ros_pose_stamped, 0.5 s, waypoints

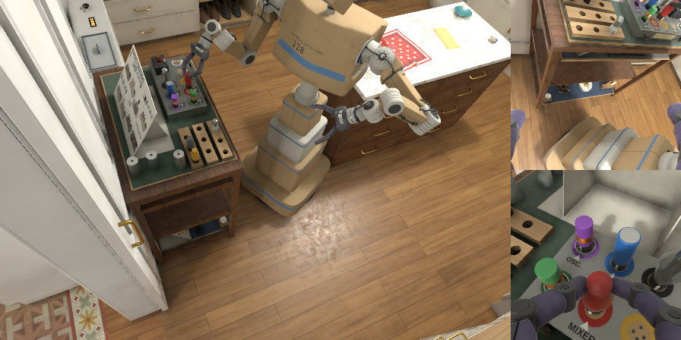R 439 -419 1051, 74 0 -67, 0 -100 -1, 16, tips 0 -14 145, 0 19 146. L 355 222 1148, 26 -69 -67, -61 -66 44, 126, tips 0 75 146, 0 -74 147. Base. Camera 1260 525 2224, -45 -28 -85, -63 77 8
right_pose: {position: {x: 0.4389, y: -0.4188, z: 1.0509}, orientation: {x: -0.914, y: 0.000, z: -0.406, w: 0.003}}
right_gripper: {position: 0.0161}
right_thumb: {thumb_x: 0.0000, thumb_y: -0.0137, thumb_z: 0.1449}
right_index: {index_x: 0.0000, index_y: 0.0190, index_z: 0.1460}
left_pose: {position: {x: 0.3545, y: 0.2218, z: 1.1477}, orientation: {x: 0.878, y: -0.258, z: 0.242, w: 0.324}}
left_gripper: {position: 0.1261}
left_thumb: {thumb_x: 0.0000, thumb_y: 0.0746, thumb_z: 0.1460}
left_index: {index_x: 0.0000, index_y: -0.0741, index_z: 0.1465}
base: {forward: 0.0000, left: 0.0000, turn_left: 0.000}

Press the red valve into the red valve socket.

right_pose: {position: {x: 0.4375, y: -0.4175, z: 1.0375}, orientation: {x: -0.914, y: -0.001, z: -0.407, w: -0.011}}
right_gripper: {position: 0.0011}
right_thumb: {thumb_x: 0.0000, thumb_y: 0.0173, thumb_z: 0.1268}
right_index: {index_x: 0.0000, index_y: -0.0290, index_z: 0.1130}
left_pose: {position: {x: 0.3546, y: 0.2219, z: 1.1477}, orientation: {x: 0.878, y: -0.258, z: 0.242, w: 0.323}}
base: {forward: 0.0000, left: -0.0002, turn_left: 0.000}
